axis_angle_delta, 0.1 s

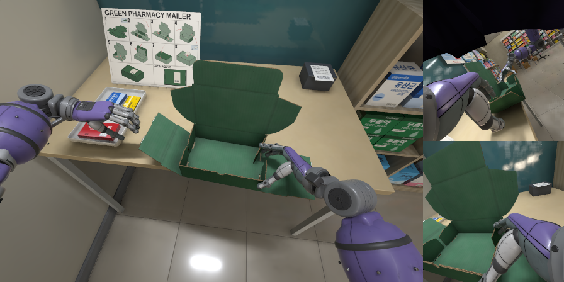R 436 -105 68, 11 74 -67, 99 -12 3, 96, tips 15 -20 119, 27 112 122, 4 105 125, -12 100 121. L 466 299 121, 5 -56 -83, -9 82 -56, 53, tips 15 -13 125, 21 -81 126, 4 -80 125, -12 -81 122. Base. Head 7 53. Camera 143 9 546, 60 7 -79, 12 -99 0

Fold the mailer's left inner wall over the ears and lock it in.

right position: -0.1 0.0 -0.4; rotation: -0.07 0.99 0.09 1.7; thumb: 0.0 0.1 0.0; index: -0.6 -0.6 0.2; middle: 0.0 0.1 -0.1; ring: 0.0 0.0 0.0
left position: 1.1 -0.3 -2.1; rotation: -0.80 -0.10 -0.59 7.2; gripper: 4.6; thumb: 0.0 -0.5 0.0; index: 0.0 0.5 0.0; middle: 0.0 0.2 0.0; ring: 0.0 0.1 0.0
